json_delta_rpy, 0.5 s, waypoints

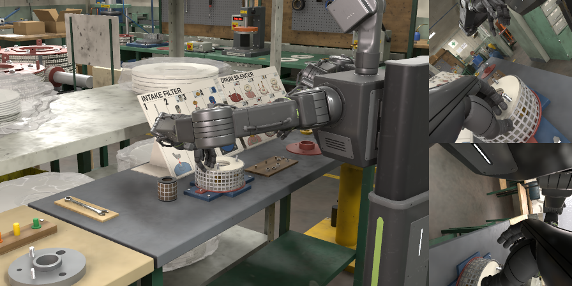R 255 112 182, 40 33 -85, -64 77 0, 56, tips 12 5 105, 18 73 105, 3 74 105, -10 74 102, -23 75 92. L 356 325 90, 0 -28 -96, -6 96 -28, 14, tips 13 -26 104, 17 -53 105, 3 -53 105, -10 -53 102, -23 -55 92. Base. Camera -868 1276 614, 75 -60 -28, -62 -78 1

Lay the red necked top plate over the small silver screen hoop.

{"right": {"position": {"x": -0.2, "y": -0.1, "z": 0.1}, "thumb": {"thumb_x": 0.1, "thumb_y": 0.1, "thumb_z": 0.0}, "middle": {"middle_x": 0.0, "middle_y": 0.9, "middle_z": 0.0}, "little": {"little_x": 0.1, "little_y": 0.0, "little_z": 0.2}}, "left": {"position": {"x": 0.0, "y": 0.8, "z": 58.2}, "thumb": {"thumb_x": 0.0, "thumb_y": -0.1, "thumb_z": 0.0}, "index": {"index_x": 0.0, "index_y": -0.4, "index_z": 0.0}, "middle": {"middle_x": 0.0, "middle_y": -0.6, "middle_z": 0.0}, "ring": {"ring_x": 0.0, "ring_y": 0.3, "ring_z": 0.5}, "little": {"little_x": 0.0, "little_y": -0.1, "little_z": 0.0}}, "base": {"forward": 0.2, "left": 0.1, "turn_left": 0.0}}
